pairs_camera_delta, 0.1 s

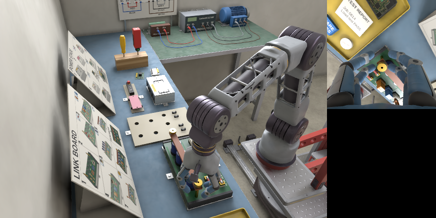R 98 223 710, -2 82 57, -94 -21 27, 31, tips 18 -23 146, 18 23 146, -18 23 146, -18 -23 147. Base. Camera 715, 0 -79 -62

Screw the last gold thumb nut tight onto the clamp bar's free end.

position x=+8 y=+0 z=+0 rotation rx=+0.0 ry=-23.6 rz=-18.6 grip=+1 thumb thumb_x=+0 thumb_y=+0 thumb_z=+0 index index_x=+0 index_y=-1 index_z=+0 middle middle_x=+0 middle_y=+0 middle_z=+0 ring ring_x=+0 ring_y=-1 ring_z=+0 | base forward=+0 left=+0 turn_left=+0.0
